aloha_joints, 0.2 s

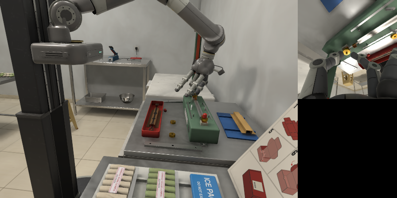R joints -31 61 -32 78 19 75 96, 647 152 109, -19 10 -98, -64 -77 5, 20, tips 0 -23 176, 30 126 156, 0 20 178, -30 125 157. Torso joints 944. Base. Camera 499 -794 366, -10 94 -32, 99 11 3
[-0.540, 1.059, -0.561, 1.367, 0.335, 1.304, 1.682, 0.13, 0.000, -0.023, 0.176, 0.030, 0.126, 0.156, 0.000, 0.020, 0.178, -0.030, 0.125, 0.157, 0.944, 0.000, 0.000, 0.000]

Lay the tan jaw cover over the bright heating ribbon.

[-0.596, 0.997, -0.648, 1.500, 0.442, 1.196, 1.871, 0.13, 0.000, -0.024, 0.176, 0.030, 0.124, 0.156, 0.000, 0.020, 0.178, -0.030, 0.125, 0.157, 0.944, 0.000, 0.000, 0.000]
